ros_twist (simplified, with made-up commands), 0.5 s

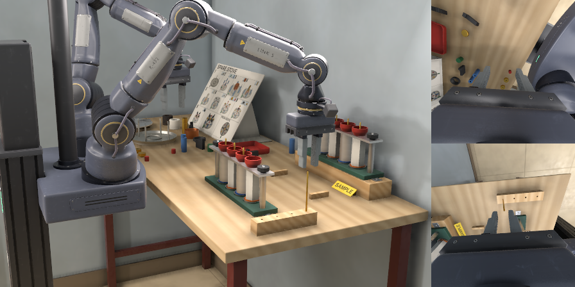R 461 -512 163, 0 0 -100, -100 0 0, 23. L 331 87 207, 0 0 -100, -96 -27 0, 57. Base. Camera -265 -1573 549, 40 88 -26, 91 -41 0

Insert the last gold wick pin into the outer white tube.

right_twist: {linear: {x: 0.001, y: 0.001, z: -0.042}, angular: {x: -0.01, y: -0.01, z: 0.00}}
right_gripper: {position: 0.000}
left_twist: {linear: {x: 0.000, y: 0.000, z: 0.000}, angular: {x: 0.00, y: 0.00, z: 0.00}}
left_gripper: {position: 0.057}
cmd_vel: {linear: {x: 0.000, y: 0.000}, angular: {z: 0.000}}
